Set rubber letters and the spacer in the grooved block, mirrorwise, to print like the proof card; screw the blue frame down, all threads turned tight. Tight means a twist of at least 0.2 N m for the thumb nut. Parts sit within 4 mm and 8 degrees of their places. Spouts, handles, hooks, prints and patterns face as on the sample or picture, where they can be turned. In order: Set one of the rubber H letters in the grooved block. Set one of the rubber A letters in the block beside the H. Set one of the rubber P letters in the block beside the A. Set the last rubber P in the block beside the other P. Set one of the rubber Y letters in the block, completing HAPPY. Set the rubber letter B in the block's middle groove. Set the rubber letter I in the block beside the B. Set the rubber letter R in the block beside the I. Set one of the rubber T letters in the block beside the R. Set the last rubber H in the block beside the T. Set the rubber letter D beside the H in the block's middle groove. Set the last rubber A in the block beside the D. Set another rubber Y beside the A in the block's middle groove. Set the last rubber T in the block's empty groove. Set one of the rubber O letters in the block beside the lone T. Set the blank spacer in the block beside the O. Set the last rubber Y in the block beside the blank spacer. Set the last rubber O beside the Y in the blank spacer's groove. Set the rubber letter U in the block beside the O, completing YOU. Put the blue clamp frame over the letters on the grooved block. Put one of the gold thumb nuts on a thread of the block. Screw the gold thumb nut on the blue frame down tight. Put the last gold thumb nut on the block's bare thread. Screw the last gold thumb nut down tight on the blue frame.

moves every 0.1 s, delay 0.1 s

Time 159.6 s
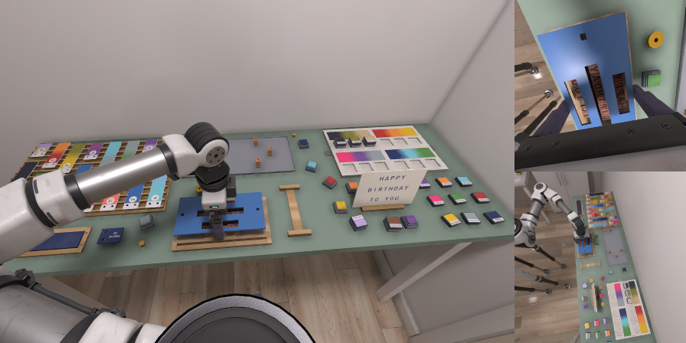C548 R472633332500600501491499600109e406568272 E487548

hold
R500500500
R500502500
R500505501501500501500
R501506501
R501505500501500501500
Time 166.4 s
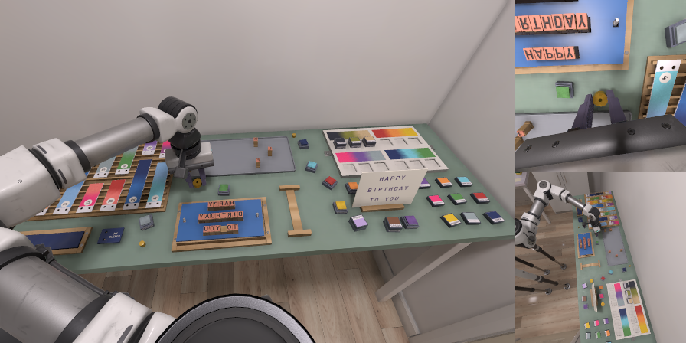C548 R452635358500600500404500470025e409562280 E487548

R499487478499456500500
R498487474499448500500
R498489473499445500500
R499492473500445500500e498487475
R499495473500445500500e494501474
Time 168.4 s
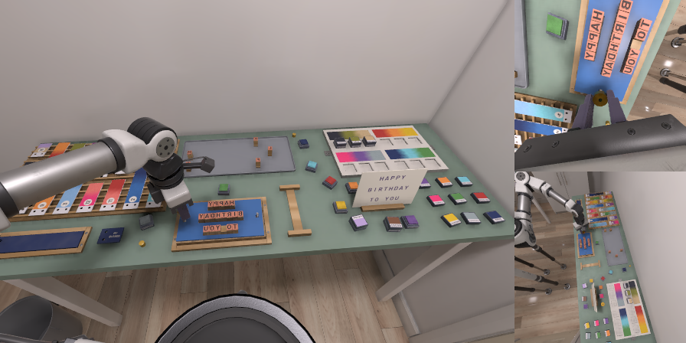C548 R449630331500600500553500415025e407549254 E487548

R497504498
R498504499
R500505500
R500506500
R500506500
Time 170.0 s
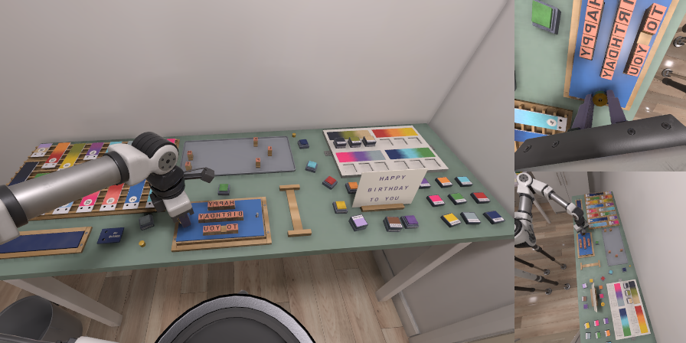C548 R448637330500600500553500415025e406553255 E487548

R500502500500521500500
R500502500500536500500
R500502500500549500500
R500502500500556500500
R500502500500558500500
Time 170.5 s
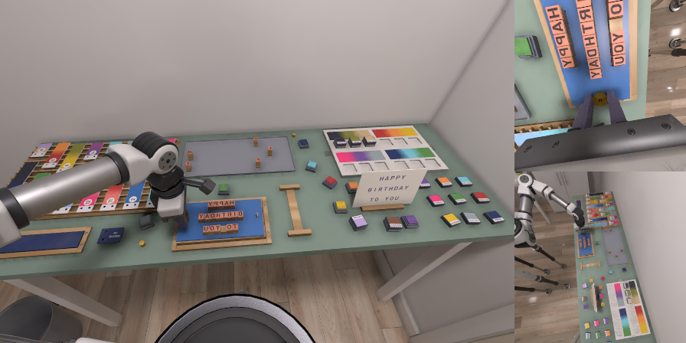C548 R448637330500600500506500400025e405555255 E487548

R500502501500559500500
R500502501500559500500
R500502501501559500500e497514499
R500502501501559500500
R500502501500559500500
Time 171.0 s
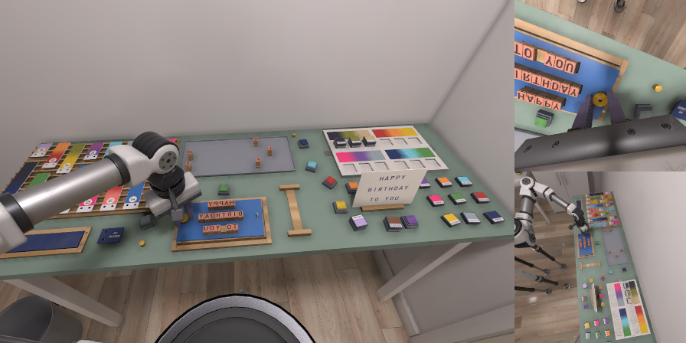C548 R448637330500600500415500448025e404560255 E487548

R500502501500559499500
R500502501500559499500
R500502501501558500500
R500502501501558500500
R501502501500559499500
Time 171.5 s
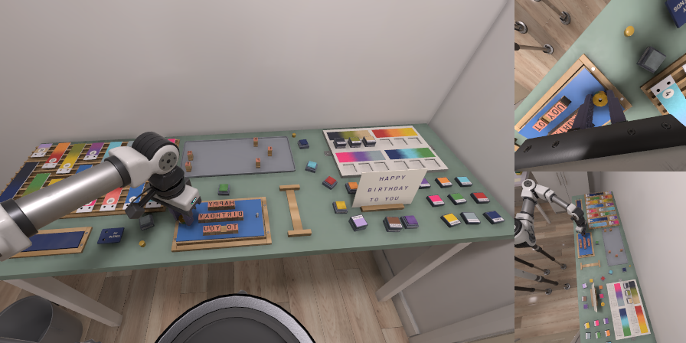C548 R448637330500600500414500551025e403564254 E487548

R501502501500559499500
R501502500500559500500
R500502500500559500500
R500502500500559499500
R501502500500559499500
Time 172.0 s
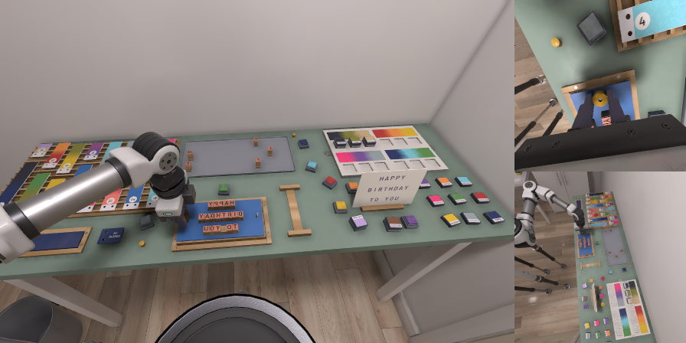C548 R448637330499600500505500600025e403566254 E487548

R501502500500559500500
R501502500500559500500e499508500
R500502500500558499500
R500502500500557499500
R500502500500555500500
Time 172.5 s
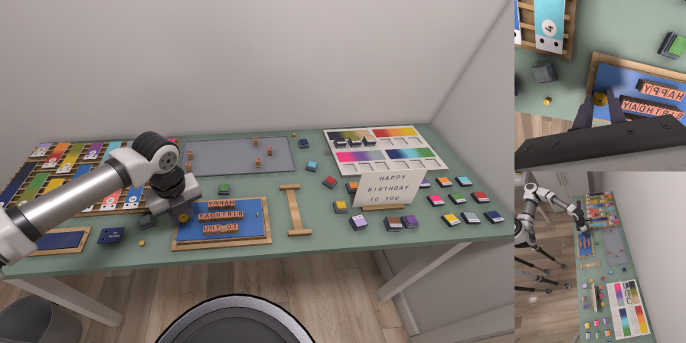C548 R448637330500600500591500542025e402569254 E487548

R500502500501543500500
R500502500500527499510
R500502500500506500508
R500502500500486500500
R500502500500465500500
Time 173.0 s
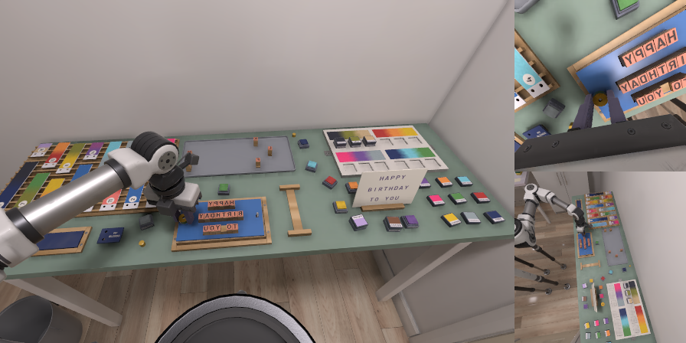C548 R448637330500600500598500482025e402570254 E487548

R500502500500450500500
R500500500500444500500e500500500
R500499500500443500500
R500500500500442500500
R500500500500442500500
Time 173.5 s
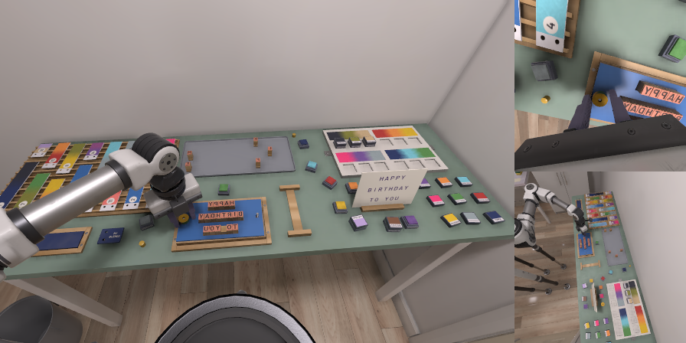C548 R448638330500600500577500563033e402570254 E487548

R500500500500442500500
R500500500500442500500
R500500500500442500500
R500499500500442500500
R500499500500442499500
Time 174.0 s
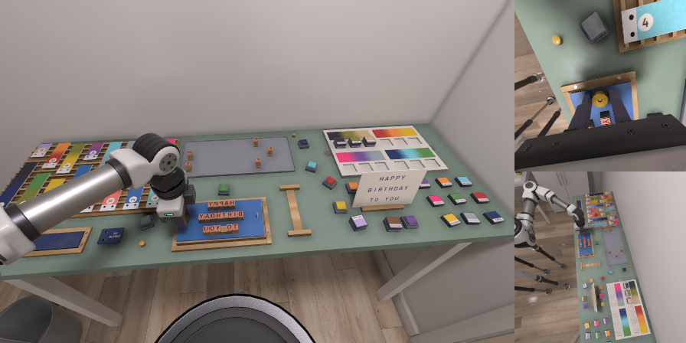C548 R448638330499600500480500598033e403566254 E487548

R500500500500442499500
R500500500499442500500
R500499500499442500500e501496501
R500499500500442500500
R500500500500442500500
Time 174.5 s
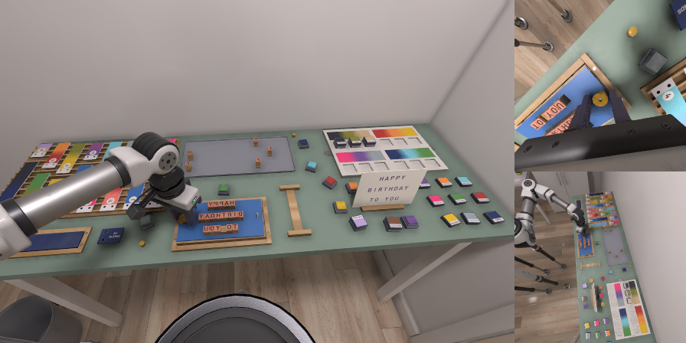C548 R448637330500600500404500528033e403563254 E487548

R500500500500442501500
R500499500500442500500
R500499500500442500500
R499500500499442500500e501494501
R500501500499442500500
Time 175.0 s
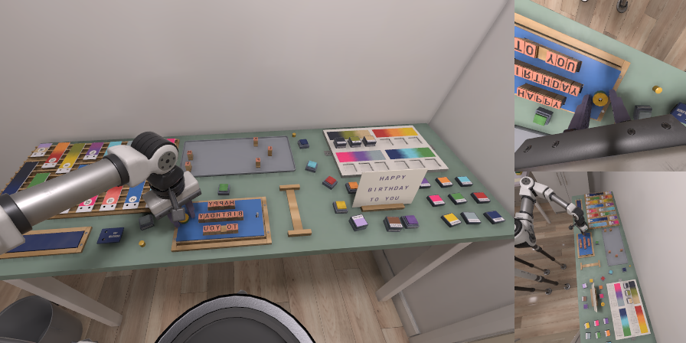C548 R448637330500600500431500428033e404558254 E487548

R500500500500442500500
R500500500500443500500
R500500500500446500480
R500500500500458500500e502495501
R500500500500472500500
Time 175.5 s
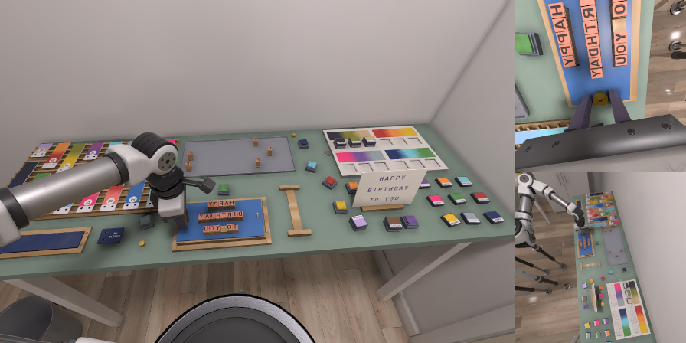C548 R448637330500600500529500404033e406554255 E487548

R500500500500486500500
hold
R500500500500499500500
hold
hold
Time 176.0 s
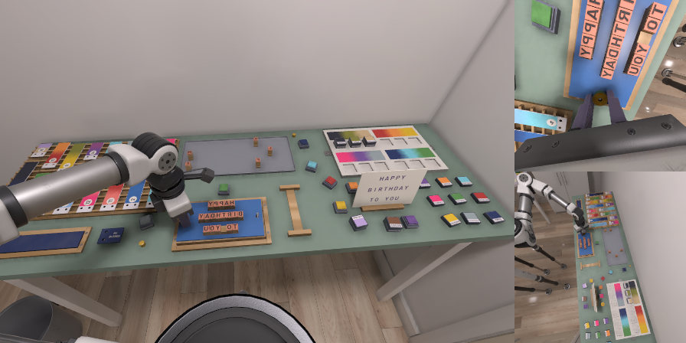C548 R448637330500600500553500415025e406553255 E487548

hold
R500500500500510500500
R500500500500521500500
R500500500500536500500
R500500500500549500500
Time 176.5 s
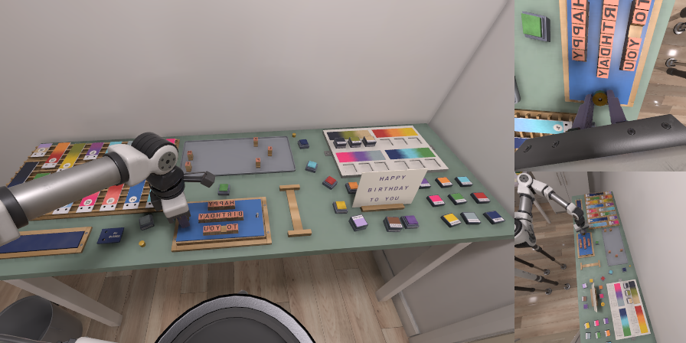C548 R448637330500600500534500406025e406553255 E487548

R500500500500556500500
R500500500500557500500
R501500500500558500500
R501500500501558500500
R501500500501558500500e497512498
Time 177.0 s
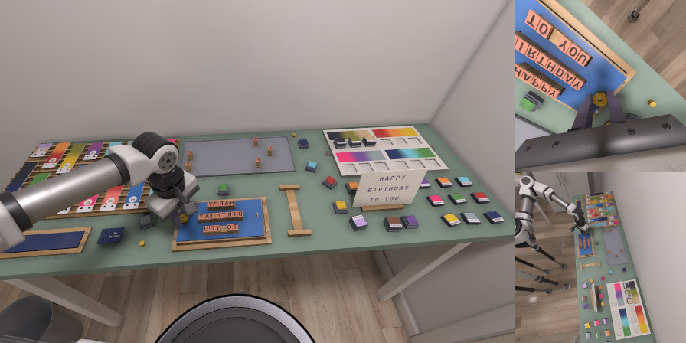C548 R448637330500600500435500424025e404558255 E487548

R500500500500558500500
R500500500500558499500
R500500500500558499500
R500500500500558500500
R500500500500558500500
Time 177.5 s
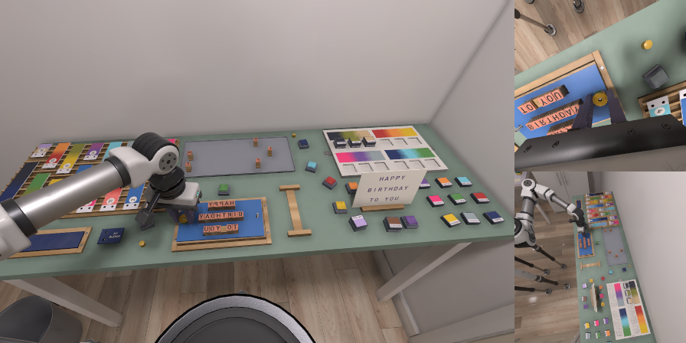C548 R448637330500600500402500521025e403563254 E487548

R500500500500558500500
R500500500500558500500
R500500500500558499500
R499500500500558499500e499509499
R499500500500558500500
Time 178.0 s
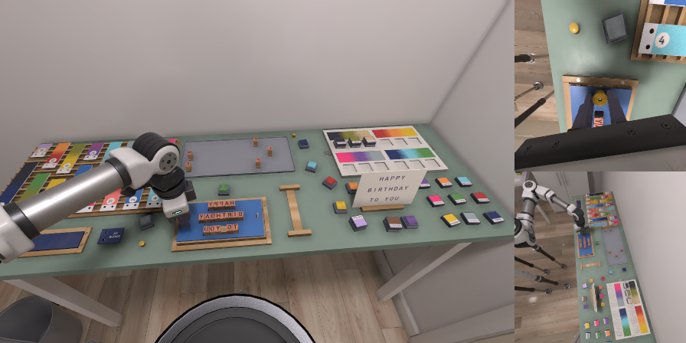C548 R448637330500600500473500596025e403565254 E487548

R500500500501559500500
R500500500501559500500
R500500501500558500500
R500500501500558500500
R500500501501558500500
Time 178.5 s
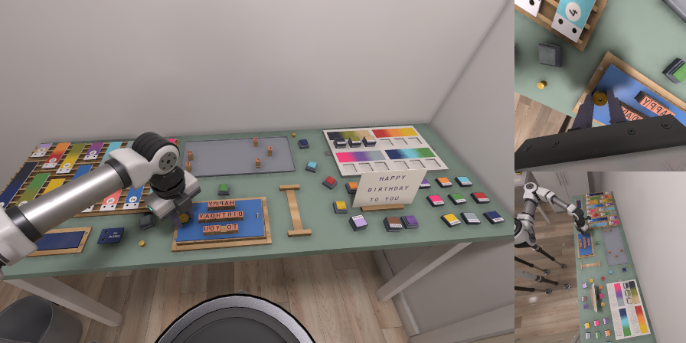C548 R448637330500600499573500568025e402568254 E487548

R500500501501557500500
R500500501501554500500
R500500501500542499500e499506499
R500500501500527499510
R500500501501505500508
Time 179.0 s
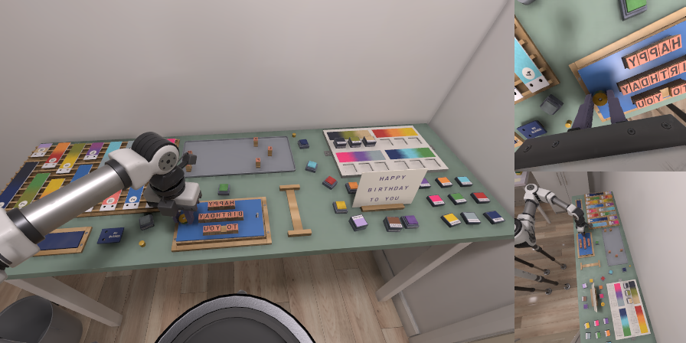C548 R448637330500600499599500484025e402570254 E487548

R500500501501485500500
R500500501500465500500
R500500501500450500500
R500500500500443500500
R500500499500442500500e500498499
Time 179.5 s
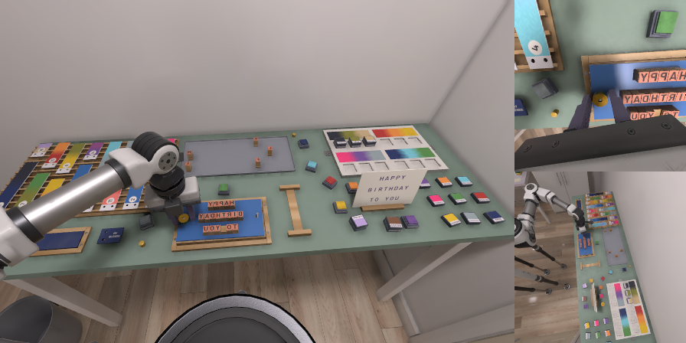C548 R448637330500600500593500536033e402570254 E487548

R501500500500442500500
R501500500500442500500
R500500500500442500500
R500500500500442500500
R500500500500442500500
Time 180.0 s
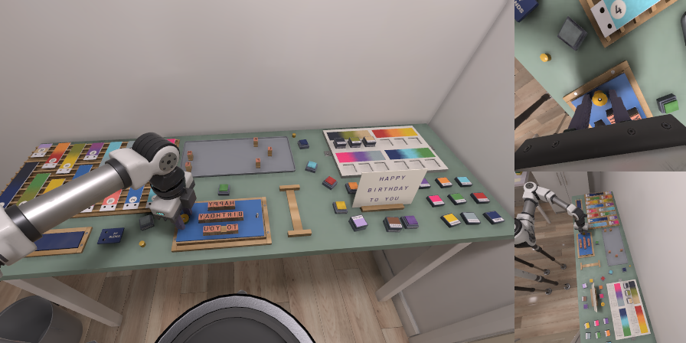C548 R448638330500600500512500599033e402568254 E487548

R500500500500442500500
R500500500500442500500e500498499
R500500500500442500500
R500500500500442500500
R500500500500442500500
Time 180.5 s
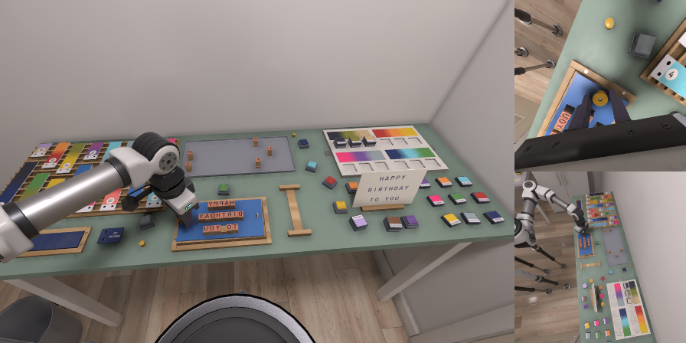C548 R448637330500600500418500557033e403565254 E487548

R500500500500442500500
R500500500500442500500
R500500500500442500500
R500500500500442500500
R500500500500442500500
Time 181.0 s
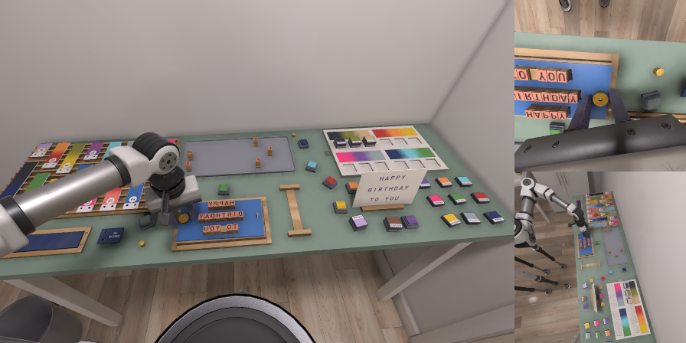C548 R448637330500600500411500454033e404561255 E487548

R500500500500442500500e501495500
R500499500500442500500
R500500500500442500500
R500500500500443500500
R500500500500446500480
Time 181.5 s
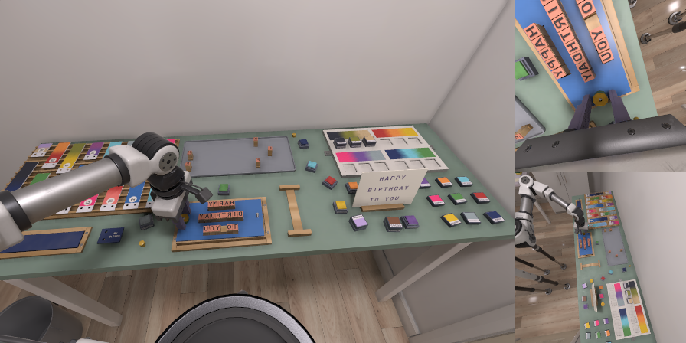C548 R448637330500600500499500400033e405557255 E487548

R500500500499458500500
R500500500499472500500
R500500500500486500500
hold
hold
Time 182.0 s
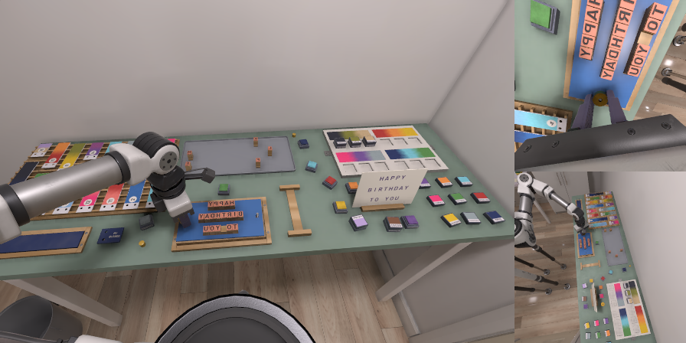C548 R448637330500600500553500415025e406553256 E487548

hold
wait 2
R500500500500509500500
R500500500500521500500
R500500500500536500500
R500500500500549500500e496512498
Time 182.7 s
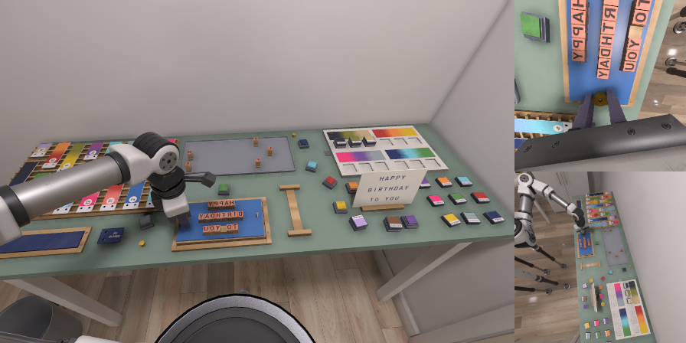C548 R448637330500600500533500406024e406553256 E487548

R500500500500555499500
R500500500500557499500
R500500500501558500500
R500500500501558500500
R500500501500558499500
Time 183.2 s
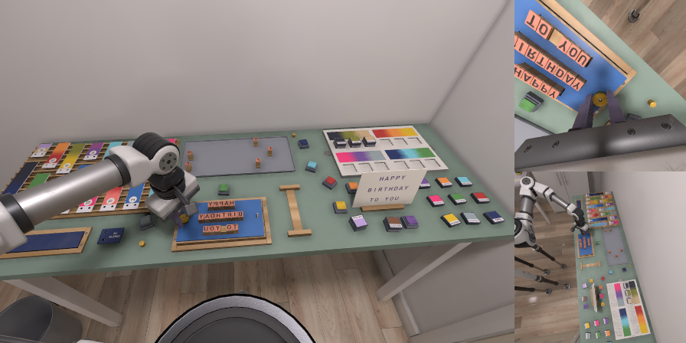C548 R448637330500600500436500424023e404559255 E487548

R500500501500558499500
R500500501501558499500
R500500501501558499500
R500500501501558499500
R500500501501558499500
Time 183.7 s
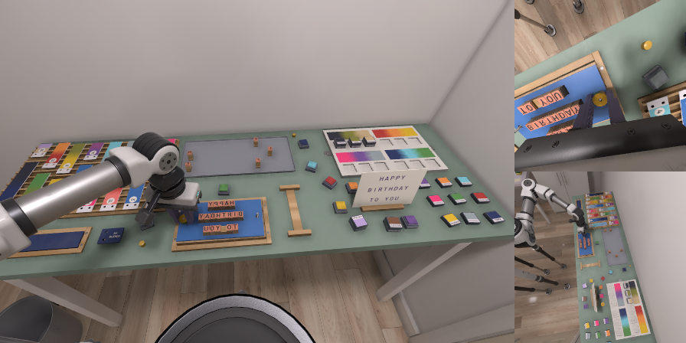C548 R448638330500600500402500521023e403562255 E487548

R500500501501559499500e499509499
R500500501500559500500
R500500501500558500500
R501500500500558499500
R501500500500558499500
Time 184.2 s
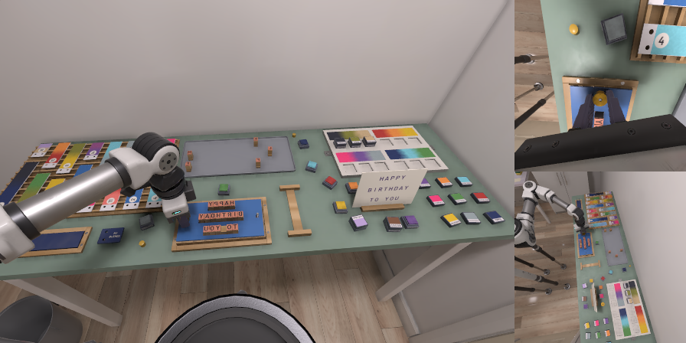C548 R448637330500600500474500596023e403566254 E487548

R501500500500558499500
R501500500500558499500
R500500500500558499500
R500500500501558499500e500509500
R500500500501558500500
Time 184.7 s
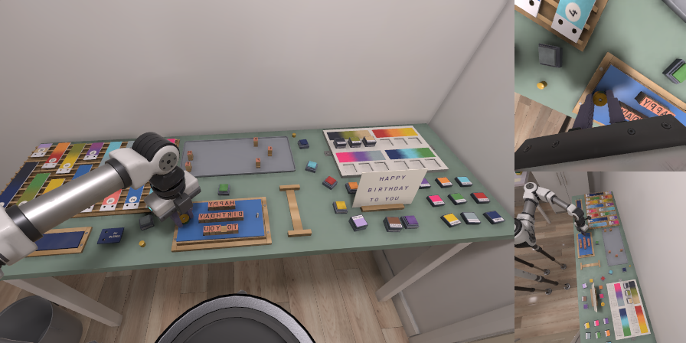C548 R448638330500600499573500568023e402568254 E487548

R500500500501557500500
R500500500500554500500
R500500500500542500500
R500500500500527500510
R500500500500505500500
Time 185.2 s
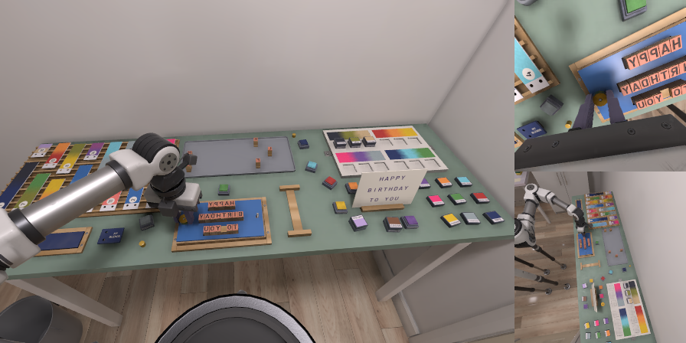C548 R448638330500600500599500484023e402571254 E487548

R500500500500485500500
R500500500500465500500
R500500500500451500500e500501500
R500500500500444500500
R500500500500442500500
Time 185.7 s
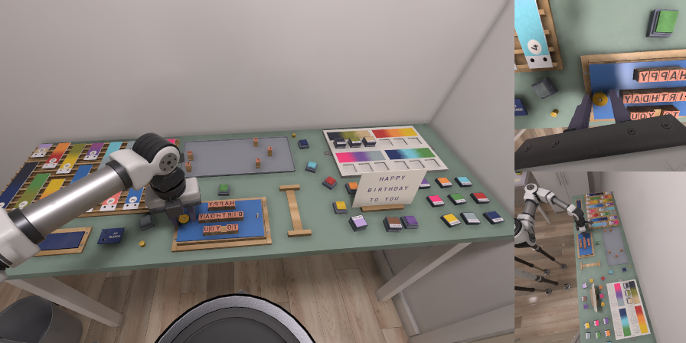C548 R448638330500600500594500535033e402570254 E487548

R500500500500442500500
R500500500500442500500
R500500500500442500500
R500500500500442500500
R500500500500442500500
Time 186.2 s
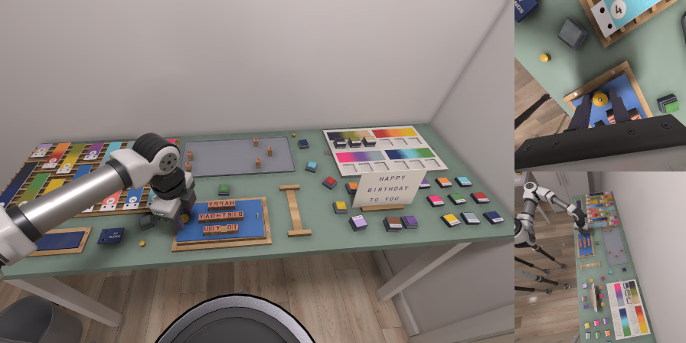C548 R448638330500600500512500599033e402568254 E487548

R500500500500442500500
R500500500500442500500
R500500500500442500500
R500500500500442500500e500498499
R500500500500442500500
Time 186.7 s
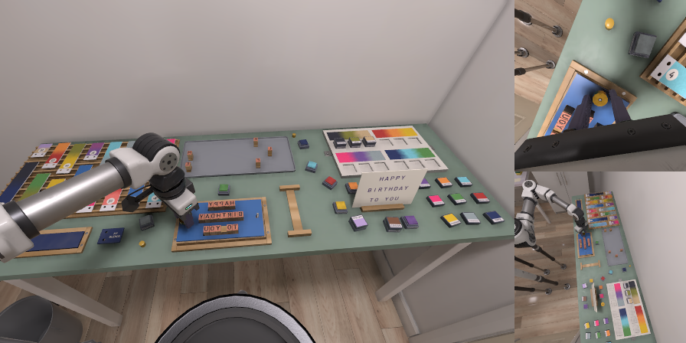C548 R448638330500600500418500557033e403565254 E487548

R500500500500442500500
R500500500500442500500
R500500500500442500500
R500500500500442500500
R500500500500442500500
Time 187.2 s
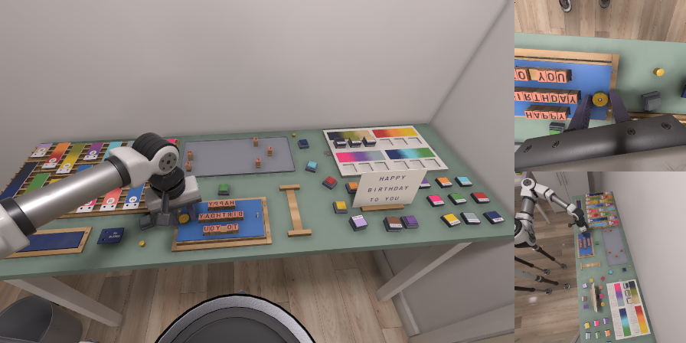C548 R448638330500600500411500454033e404562254 E487548

R500500500500442500500
R500500500500442500500e502493501
R500500500500442500500
R500500500499443500500
R500499500499446500479
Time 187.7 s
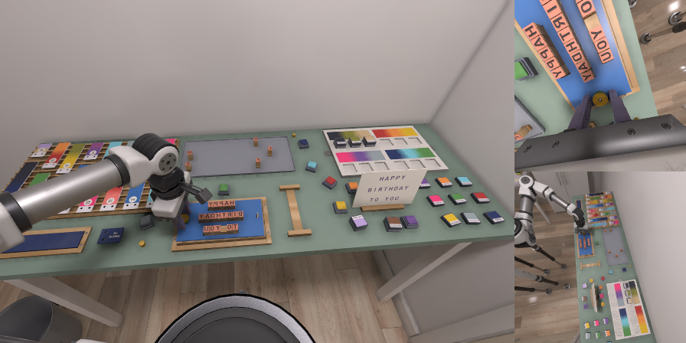C548 R448638330500600500499500400033e405557255 E487548

R500500500500458500500e501496500
R500500500500472500500
R500500500500486500500
hold
hold
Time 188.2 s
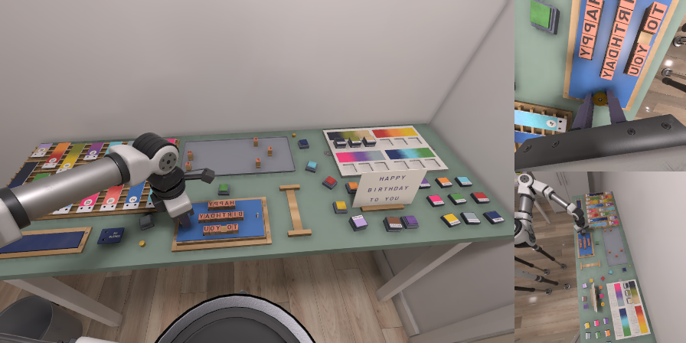C548 R448638330500600500553500415024e405554255 E487548

R500500500500500500500
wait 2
R500500500500509500500
R500500500500521500500
R500500500500536500500
R500500500500549500500
R500500500500556500500
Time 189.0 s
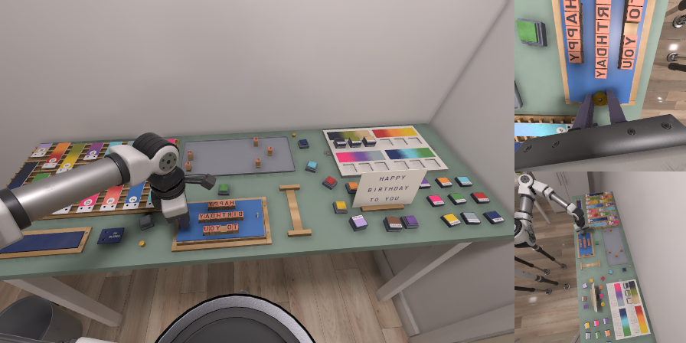C548 R448638330500600500525500403024e405556255 E487548

R500500500500557500500
R500500500501558500500
R500500500501558500500
R500500500500558500500e497511498
R500500500500558499500
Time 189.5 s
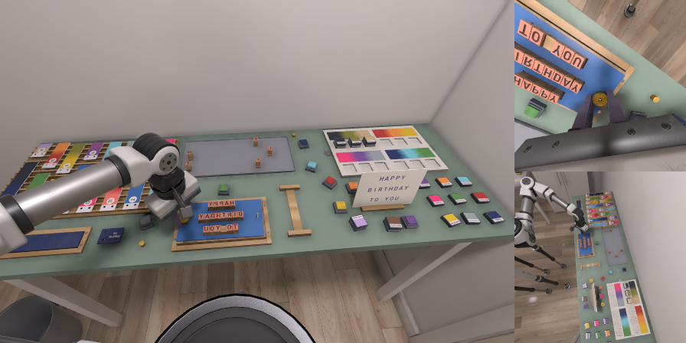C548 R448638330500600500428500431024e404560255 E487548

R500500500500558499500
R500500500500558500500
R500500500500558500500
R500500500500558500500
R500500500500558500500
